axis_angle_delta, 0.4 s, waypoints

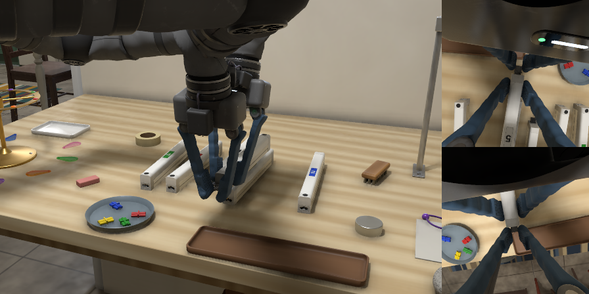R 497 110 71, 7 8 -99, 72 -69 0, 12. L 533 147 75, -22 -23 -95, -72 70 0, 20. Camera 261 -555 410, 32 88 -35, 94 -35 0

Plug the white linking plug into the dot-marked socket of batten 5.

right position: -1.3 -1.2 0.0; rotation: -0.16 0.19 -0.97 0.8; gripper: 0.0
left position: 0.2 0.3 0.0; rotation: 0.44 -0.70 0.56 0.6; gripper: 0.0
